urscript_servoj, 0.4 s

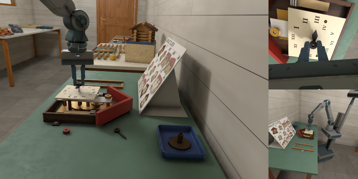R joints 7 28 19 106 -11 48 -62, 542 66 936, 0 1 -100, -98 18 0, 17. Torso joints 496. Base. Camera 414 -680 1186, 41 84 -35, 91 -42 5
servoj([0.1239, 0.4840, 0.3266, 1.8518, -0.1920, 0.8379, -1.0893])
rq_move(215)
set_torso([0.496])
set_base([0.000, 0.000, 0.0000])

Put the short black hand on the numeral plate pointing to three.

servoj([0.1202, 0.4976, 0.3225, 1.8577, -0.1982, 0.8186, -1.0844])
rq_move(255)
set_base([0.000, 0.000, 0.0002])
